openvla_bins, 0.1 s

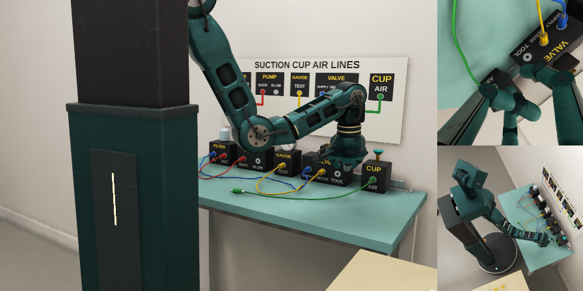R 365 64 1133, 20 57 80, 13 -82 55, 35, tips 0 30 106, 21 12 152, -21 12 152. Base. Camera 376, 0 -98 -20

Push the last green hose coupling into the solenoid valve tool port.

114 127 128 127 110 119 60 128 128 128 128 128 128 128 128 128 128 128 128
